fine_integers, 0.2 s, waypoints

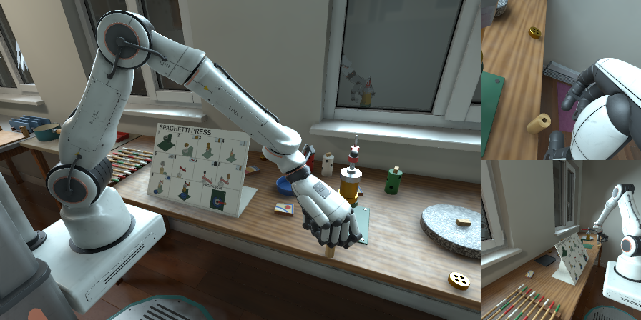R 301 -574 869, -2 -4 -100, -35 -94 4, 22, tips 24 36 155, 24 97 157, 9 62 106, -14 57 94, -31 55 85. Base. Camera -248 -620 1397, 78 42 -46, 44 -89 -7
30150,-57358,86949,30521,-5468,-164,2240,2363,3574,15455,2399,9710,15651,864,6178,10559,-1391,5728,9362,-3061,5530,8482,0,0,0

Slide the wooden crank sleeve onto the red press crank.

31489,-57813,85949,30474,-5503,-195,2231,2398,3586,15541,2357,9690,15646,917,6256,10531,-1397,5725,9358,-3036,5526,8489,-4,-21,1
